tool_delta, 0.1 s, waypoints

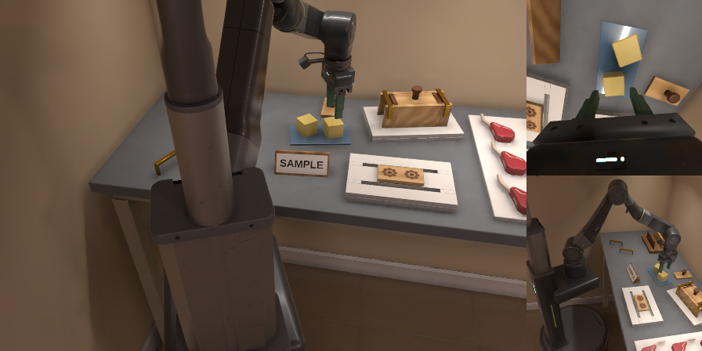R 170 612 1045, 0 100 0, -21 0 98, 56. Base. Camera 704, -3 63 78, 100 4 0

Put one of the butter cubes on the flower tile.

R500500521500501501500 B500500500
